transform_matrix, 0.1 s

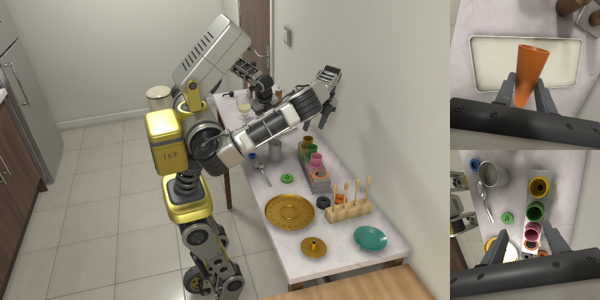R 481 -36 198, -20 7 -98, 98 10 -20, 60. L 401 255 93, 10 23 -97, 99 7 12, 33. Base. Camera -114 -1050 923, 19 79 -58, 95 -29 -8
right matrix: -0.084 0.976 -0.203 0.481 0.992 0.101 0.072 -0.036 0.090 -0.195 -0.977 0.198; gripper: 0.060
left matrix: -0.090 0.991 0.098 0.401 0.972 0.066 0.226 0.255 0.217 0.116 -0.969 0.093; gripper: 0.033
base: 0.000 0.000 0.000

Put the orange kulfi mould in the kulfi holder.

right matrix: -0.004 0.956 -0.292 0.479 0.994 0.036 0.105 -0.038 0.111 -0.290 -0.951 0.233
left matrix: 0.027 0.979 0.200 0.405 0.959 -0.082 0.271 0.243 0.282 0.185 -0.941 0.115; gripper: 0.030
